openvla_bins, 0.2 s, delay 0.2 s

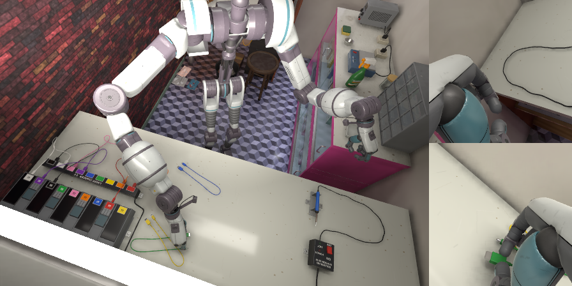R -142 431 988, 6 50 86, 5 86 -50, 2, tips 24 42 133, 27 73 135, 8 56 79. L 685 53 1047, -4 50 87, -54 -74 40, 2, tips 24 -42 133, 27 -75 135, 9 -54 93. Base. Camera 1102, 5 -50 -86

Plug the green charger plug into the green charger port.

142 115 135 128 128 128 0 128 128 128 128 128 128 128 128 128 128 128 128 128 128 128 5 128 128 128 128 128 128 128 128 128 128 128 128
